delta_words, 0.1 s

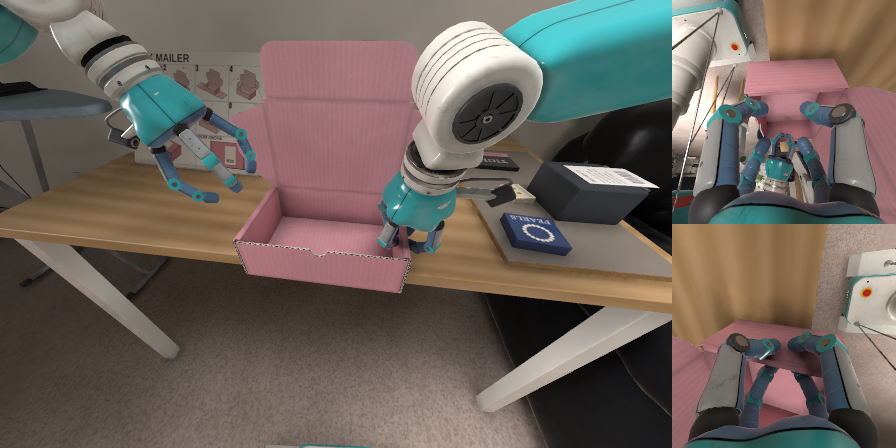R 100 236 253, 1 96 28, -79 18 -59, 12, tips 0 -14 119, 15 0 119, 0 12 117, -11 0 117. L -148 152 279, 49 87 0, -51 28 81, 50, tips 0 32 123, 31 0 123, 0 -32 123, -31 0 123. Base. Head 2 40. Camera 1034, 0 64 77, 100 0 0

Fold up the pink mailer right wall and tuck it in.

R left 1 down 7 near 2 tipaway 0 close 12t500516490i474500482m500478485r522500483 L left 48 up 12 away 11 tipnear 5 ccw 1 tipright 15 open 1t500500500i501500500m500500500r500500500 B500500500
